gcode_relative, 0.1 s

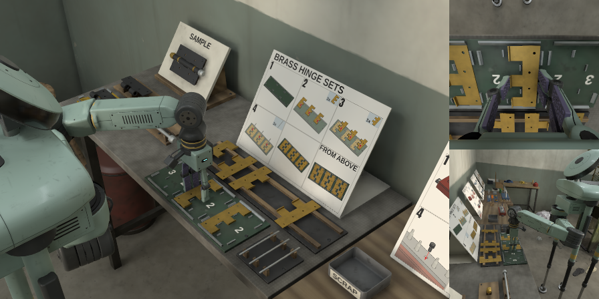R 593 108 26, 0 0 -100, 2 100 0, 51. Camera -57 -908 1025, 48 65 -59, 78 -62 -5

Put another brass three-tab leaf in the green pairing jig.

G91 G1 X-0.1 Y0.0 Z-0.5 A0.1 B-0.2 C0.0 S66.7
